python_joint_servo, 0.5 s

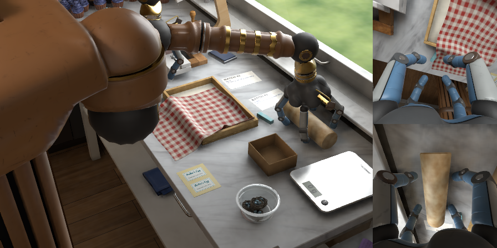R joints -48 79 99 91 107 70 19, 781 -214 35, 20 -7 -98, -40 90 -15, 120, tips 0 -70 179, 69 0 178, 0 70 179, -70 0 179. L joints 57 84 -94 125 -98 90 23, 556 223 133, 1 0 -100, 70 -71 1, 65, tips 0 43 178, 43 0 179, 0 -42 179, -42 0 179. Torso joints 395. Base. Camera -322 -817 965, 55 57 -61, 70 -71 -4
right.servo_j([-0.844, 1.387, 1.730, 1.597, 1.865, 1.228, 0.331])
right.gripper.move(0.120)
right.move_thumb(0.000, -0.070, 0.179)
right.move_index(0.069, 0.000, 0.178)
right.move_middle(0.000, 0.070, 0.179)
right.move_ring(-0.070, 0.000, 0.179)
left.servo_j([0.990, 1.471, -1.644, 2.183, -1.705, 1.565, 0.404])
left.gripper.move(0.065)
left.move_thumb(0.000, 0.043, 0.178)
left.move_index(0.043, 0.000, 0.179)
left.move_middle(0.000, -0.042, 0.179)
left.move_ring(-0.042, 0.000, 0.179)
torso.move(0.395)
base.move(0.000, 0.000, 0.000)

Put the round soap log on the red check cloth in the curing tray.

right.servo_j([-0.845, 1.387, 1.730, 1.598, 1.865, 1.228, 0.331])
right.gripper.move(0.098)
right.move_thumb(0.000, -0.058, 0.179)
right.move_index(0.057, 0.000, 0.178)
right.move_middle(0.000, 0.058, 0.179)
right.move_ring(-0.058, 0.000, 0.179)
left.servo_j([0.989, 1.471, -1.644, 2.181, -1.702, 1.567, 0.402])
left.move_thumb(0.000, 0.042, 0.178)
left.move_ring(-0.043, 0.000, 0.179)
